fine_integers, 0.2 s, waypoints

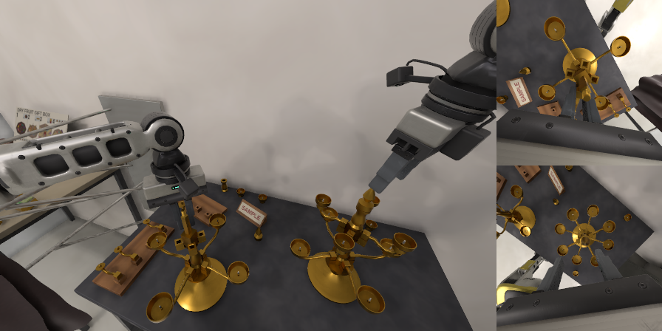R 333 -299 369, 19 7 -98, 34 -94 0, 59. L 441 64 221, -9 -3 -100, -22 98 -1, 13. Base. Head -11 33. Camera 128 -17 557, 82 -16 -54, -19 -98 0
33310,-29862,36870,-30441,-5331,-3072,5878,44093,6387,22062,3399,-30297,273,1297,0,0,0,-1933,5727

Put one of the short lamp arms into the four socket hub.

33309,-29860,36872,-30441,-5331,-3073,5878,44088,6385,21465,3423,-30418,228,0,0,1,-1,-1928,5727
